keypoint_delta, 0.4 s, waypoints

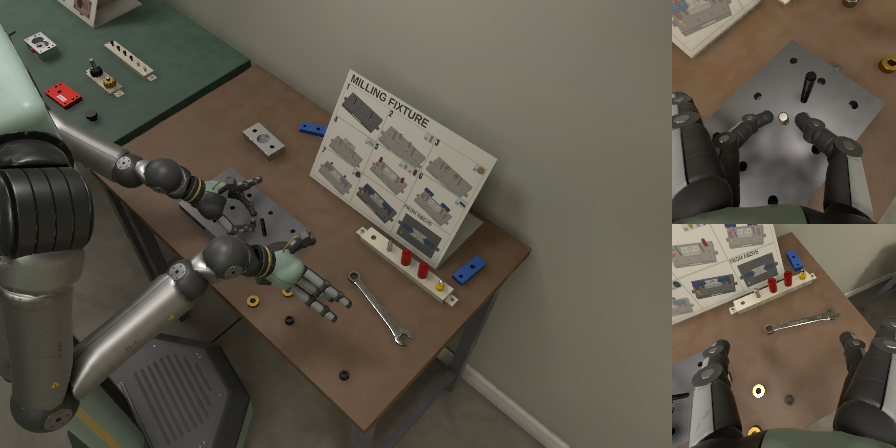R -26 991 614, 70 65 30, 40 0 -92, 126, tips 0 -75 145, 23 103 129, 0 73 147, -23 103 129. L -207 1108 827, 70 71 3, -7 12 -99, 25, tips 0 22 145, 23 -100 131, 0 -20 147, -23 -100 131. Base. Camera 1158, 0 81 59, 100 0 0

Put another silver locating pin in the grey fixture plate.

R547517536500499486493500532t500514500i500500500m500485500r500500500 L478460530513489504505489516t500503500i500497497m500497499r500497497 B500500500
